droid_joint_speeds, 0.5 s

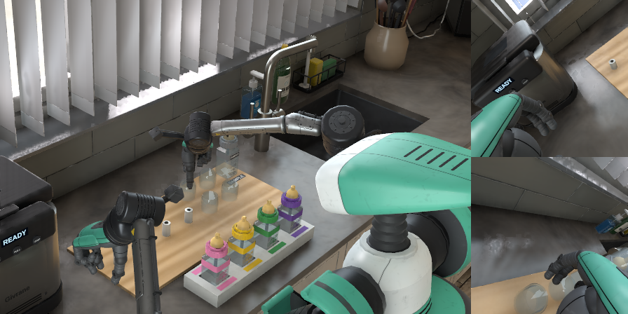R joints 118 15 -123 57 -96 75 -92, 697 -180 79, 0 0 -100, 70 -72 0, 60, tips 15 9 124, 24 84 125, 7 85 125, -10 40 66, -21 39 60. L joints 141 88 -101 122 88 -87 35, 428 336 223, -1 0 -100, -100 -1 1, 34, tips 15 -22 124, 23 -71 125, 6 -71 125, -10 -40 66, -22 -39 59. Torso joints 233. Base. Camera -411 1057 1131, 53 -68 -51, -76 -64 7

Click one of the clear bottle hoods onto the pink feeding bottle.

[-0.03, -0.01, 0.00, -0.05, 0.00, -0.03, -0.03, 0.37, 0.000, 0.000, 0.000, 0.000, 0.000, 0.000, 0.000, 0.000, 0.000, 0.000, 0.000, 0.000, 0.000, 0.000, 0.000, 0.00, 0.00, 0.00, 0.00, 0.00, 0.00, 0.00, 0.65, 0.000, 0.000, 0.000, 0.000, 0.000, 0.000, 0.000, 0.000, 0.000, 0.000, 0.000, 0.000, 0.000, 0.000, 0.000, 0.000, 0.000, 0.000, 0.000]
